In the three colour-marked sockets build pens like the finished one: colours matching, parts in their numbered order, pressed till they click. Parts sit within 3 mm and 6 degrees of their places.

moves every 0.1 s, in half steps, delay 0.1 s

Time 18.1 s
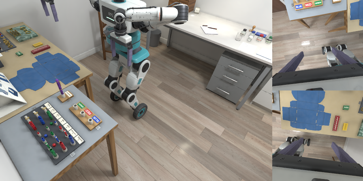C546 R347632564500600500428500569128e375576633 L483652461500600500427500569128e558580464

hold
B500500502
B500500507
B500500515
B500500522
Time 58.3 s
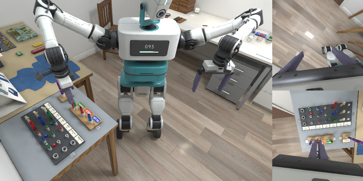C546 R427662388500600499446501584007e395577455 L598652400500600500400500495128e648580456

R518520545
R510524522
R504524507
R501520502
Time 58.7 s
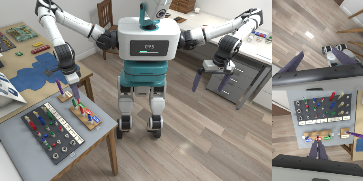C546 R429666395500600500446500584007e394579458 L598652400500600500400500495128e648580456

R500514500
R500508500
hold
hold
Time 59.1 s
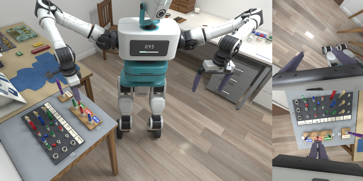C546 R429668395500600500446501584007e394579458 L598652400500600500400500495128e648580456

hold
R500502500
R500508500
R500520500
R500534500
R502546499
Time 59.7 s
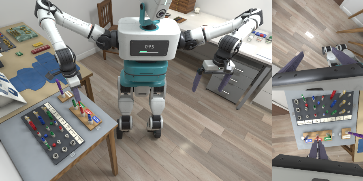C546 R429671395500600500446500584007e393581456 L598652400500600500400500495128e648580456

R502552499
R500548500e497510480
R500540500
R500528500
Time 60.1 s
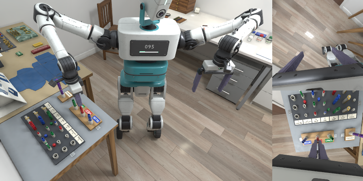C546 R429682395500600500446500584007e392583452 L598652400500600500400500495128e648580456

R500518500
R500508500
hold
hold
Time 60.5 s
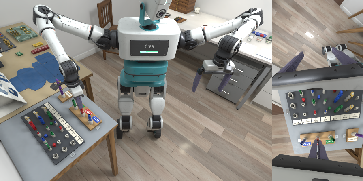C546 R429685395500600500446500584007e392584451 L598652400500600500400500495128e648580456

R500500500500500500514
hold
hold
hold
R500498500
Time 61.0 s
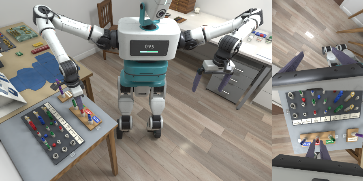C546 R429685395500600500446501584021e392584451 L598652400500600500400500495128e648580456

R499490498
R496480493
R484476471
R470478450
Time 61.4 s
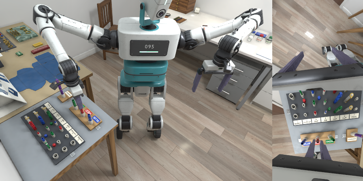C546 R428682393500600500446501584021e392584451 L598652400500600500400500495128e648580456

R457484429
R448488412
R444492405
R444498403
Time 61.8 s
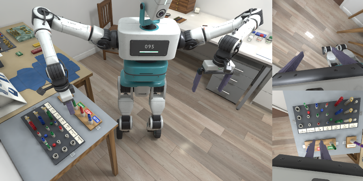C546 R419679377501600500446500584021e394585440 L598652400500600500400500495128e648580456

R443504401
R444508403
R446516404
R450524412
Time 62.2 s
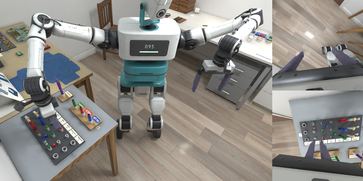C546 R407680356501600501446500584021e401588423 L598652400500600500400500495128e648580456

R460534432
R471540454
R485536475
R496530491
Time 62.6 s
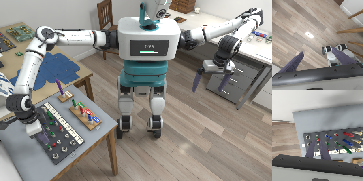C546 R400688342501600500446500584021e406595412 L598652400500600500400500495128e648580456

R498520499
R498512501
hold
R500502500
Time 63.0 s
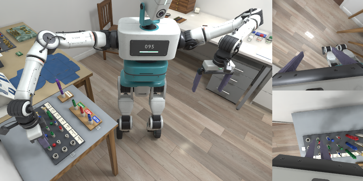C546 R399691342500600500446500584021e406596412 L598652400500600500400500495128e648580456

hold
R500500500
R500500500500500500479
hold
hold
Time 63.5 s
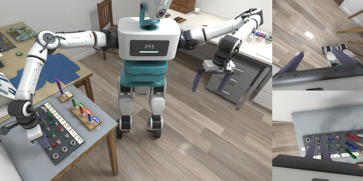C546 R399692342500600500446501584010e406596412 L598652400500600500400500495128e648580456

hold
R500498500
R500484500
R500470500
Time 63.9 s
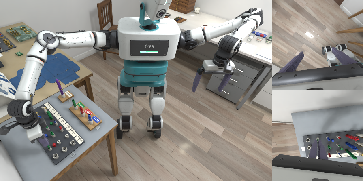C546 R399690342500600500446501584007e406596412 L598652400500600500400500495128e648580456

R501458502
R502452506
R507456525
R513462548
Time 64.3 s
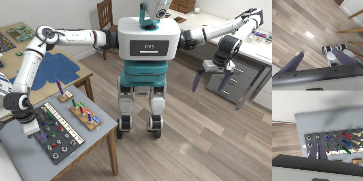C546 R400681344500600499446501584007e405591416 L598652400500600500400500495128e648580456

R517462574
R522460591
R524462601
R527466603
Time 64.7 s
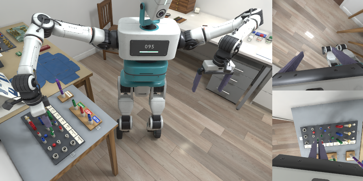C546 R404672362500600498446502584007e396585436 L598652400500600500400500495128e648580456

R525472597
R521476590e467532581
R520478584e478524574
R522482583e500484572
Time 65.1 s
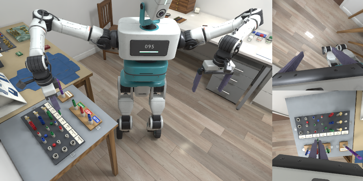C546 R409667382501600498446502584007e388590455 L598652400500600500400500495128e648580456

R521482588e515456575
R520482592e517466580
R519488590e519476580
R516498570
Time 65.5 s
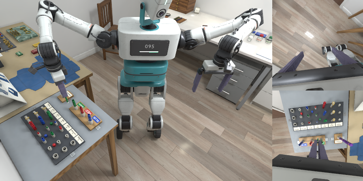C546 R414664401500600499446501584007e392583473 L598652400500600500400500495128e648580456

R512506546
R504516524
R500522508
R498520501
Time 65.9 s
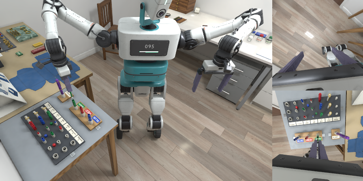C546 R415666407500600500446501584007e393581478 L598652400500600500400500495128e648580456

R499512498
hold
R500502500
hold
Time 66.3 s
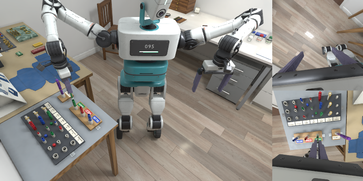C546 R415668407500600500446500584007e393582477 L598652400500600500400500495128e648580456

R500500500
hold
R500502500
R500508500
R500520500
R500534500
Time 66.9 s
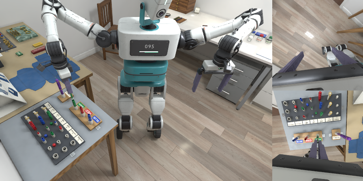C546 R415669407500600500446501584007e393582476 L598652400500600500400500495128e648580456

R502546499
R500552500
R500548500
R500540500
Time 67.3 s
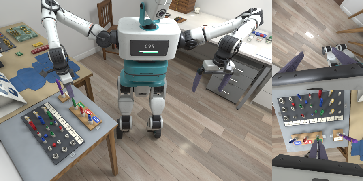C546 R415680407500600500446500584007e391585473 L598652400500600500400500495128e648580456

R500528500
R500518500
R500510500
hold
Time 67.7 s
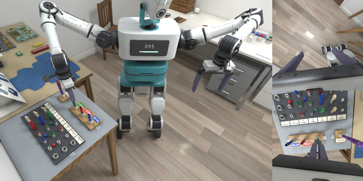C546 R415685407500600500446500584007e390587471 L598652400500600500400500495128e648580456

hold
hold
R500498500500500500517
hold
hold
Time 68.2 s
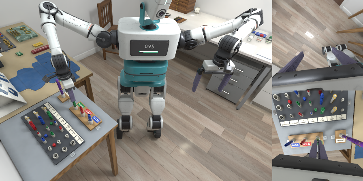C546 R415685407500600500446500584019e390587471 L598652400500600500400500495128e648580456

hold
R497494497
R496482493
R488472476
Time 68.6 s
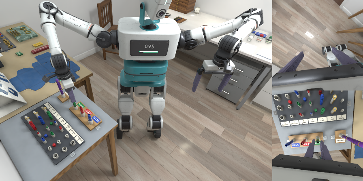C546 R415683407500600500446500584024e390586471 L598652400500600500400500495128e648580456

R477466450
R467472430
R459480415
R463488421
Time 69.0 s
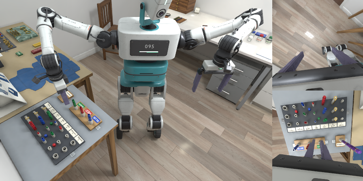C546 R410678395500600500446500584024e388592467 L598652400500600500400500495128e648580456

R473496445
R482500463e492552471
R482500470e498520478
R482502470e506476476
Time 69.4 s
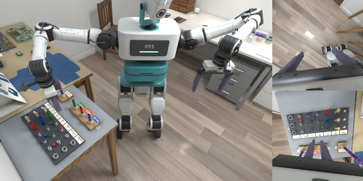C546 R404677383501600500446500584024e384607455 L598652400500600500400500495128e648580456

R485500467e511452472
R482504453e521434455
R469510436e530434434
R463518421e535454419
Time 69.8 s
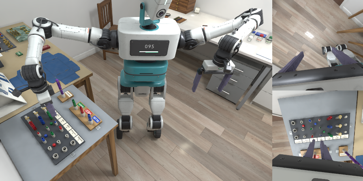C546 R399678373500600500446500584024e389594445 L598652400500600500400500495128e648580456

R459530415e539476409
R460542419e539498409
R465554430
R474562449
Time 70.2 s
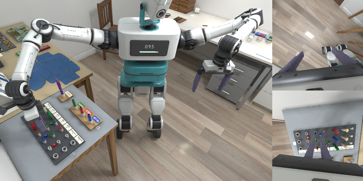C546 R391686355501600500446500584024e397593425 L598652400500600500400500495128e648580456

R485566473
R491558490
R496540499
R498526501
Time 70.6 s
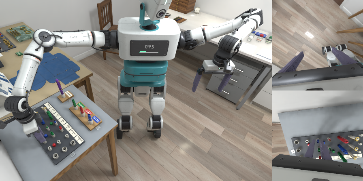C546 R389698351500600500446500584024e400599419 L598652400500600500400500495128e648580456

R498516501
R498508501
hold
hold
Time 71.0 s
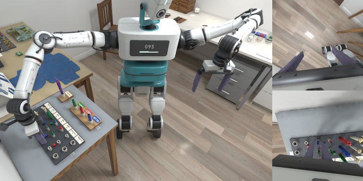C546 R389700351500600500446501584024e400600418 L598652400500600500400500495128e648580456

hold
R500500500500500500476
hold
hold
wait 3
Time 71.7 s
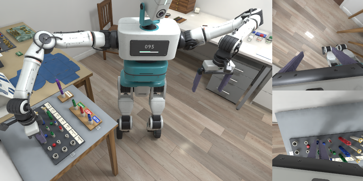C546 R389700351500600500446501584011e400600418 L598652400500600500400500495128e648580456

R500494500
R500482500
R505468503
R518454512
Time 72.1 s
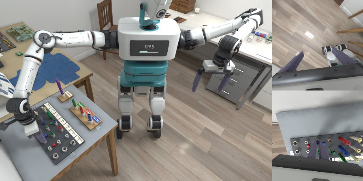C546 R389698351500600499446501584011e399598420 L598652400500600500400500495128e648580456

R537448523
R560446534
R578450544
R585458548
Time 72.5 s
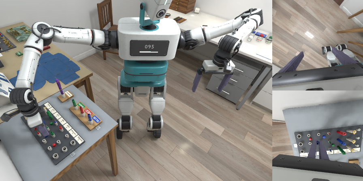C546 R399687357500600499446501584011e397590429 L598652400500600500400500495128e648580456

R589464549
R592468551
R592472551
R592476551
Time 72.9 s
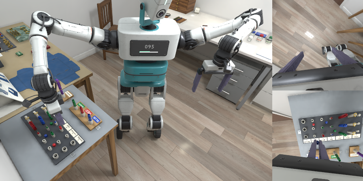C546 R418679368500600499446501584011e397582436 L598652400500600500400500495128e648580456

R589480549
R584486546
R573494541
R553504530
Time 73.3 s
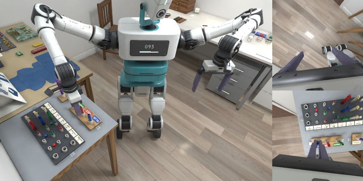C546 R437675379500600499446501584011e400576437 L598652400500600500400500495128e648580456

R533514516
R514522507
R502522501
R498516501
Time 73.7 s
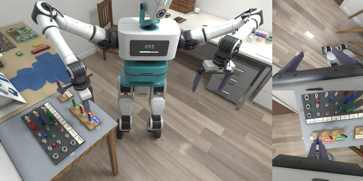C546 R443678382500600500446500584011e402576435 L598652400500600500400500495128e648580456

R499510498
hold
hold
hold
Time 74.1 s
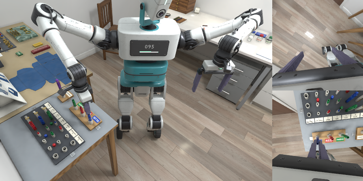C546 R443680382500600500446501584011e402577434 L598652400500600500400500495128e648580456

R500500500
R500504500
R500508500
R500510500
R500510500
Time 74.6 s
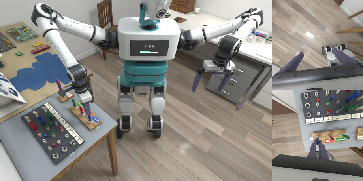C546 R443682382500600500446500584011e402577433 L598652400500600500400500495128e648580456

R500512500
R500512500
R500512500
R500512500
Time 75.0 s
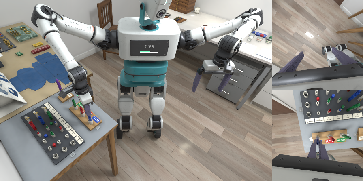C546 R443684382500600500446501584011e402577432 L598652400500600500400500495128e648580456

R500514500
R498520501
R499524502
R499500498
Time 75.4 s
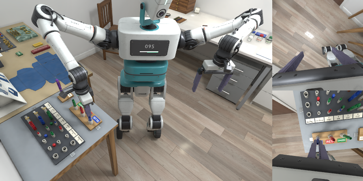C546 R443684382500600499446501584011e402577431 L598652400500600500400500495128e648580456

R498498501
hold
R501500502
hold
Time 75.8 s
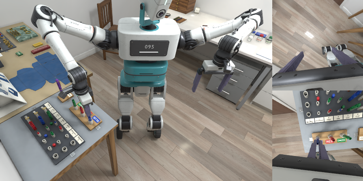C546 R443684382501600499446501584011e402578432 L598652400500600500400500495128e648580456

hold
R500500500500500500513
hold
R501500502
hold
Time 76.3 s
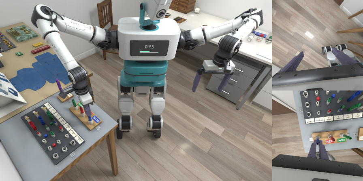C546 R443684382500600499446501584021e402577432 L598652400500600500400500495128e648580456

R500496500
R500484500
R498466499
R489450497
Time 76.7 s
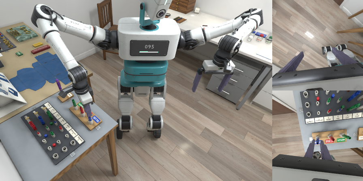C546 R443682382500600499446501584024e402577434 L598652400500600500400500495128e648580456

R475442492
R453456485
R432478478
R414506473
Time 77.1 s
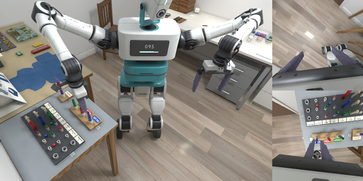C546 R435671379501600499446501584024e398578441 L598652400500600500400500495128e648580456

R406528471
R408546470
R414558471
R426570476
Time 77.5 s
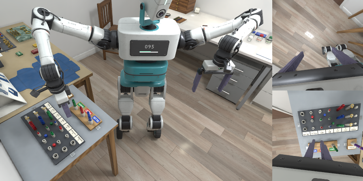C546 R416678373501600500446501584024e393587440 L598652400500600500400500495128e648580456

R441574480
R466572488
R488564495
R498548499
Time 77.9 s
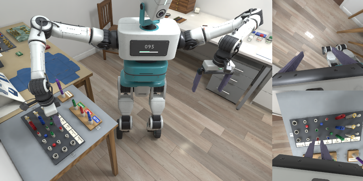C546 R405694370501600500446500584024e393593435 L598652400500600500400500495128e648580456

R499532498
R501518498
R502510499
hold
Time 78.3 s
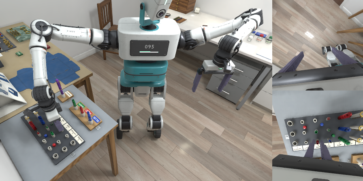C546 R405700369500600500446501584024e393594433 L598652400500600500400500495128e648580456

R501502502
hold
R500500500
R500500500500500500476
hold
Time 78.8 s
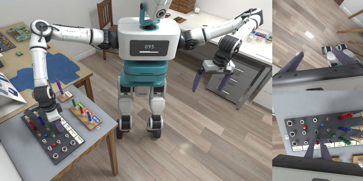C546 R405700369500600499446501584024e393594433 L598652400500600500400500495128e648580456

hold
hold
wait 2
R500496500
R500484500
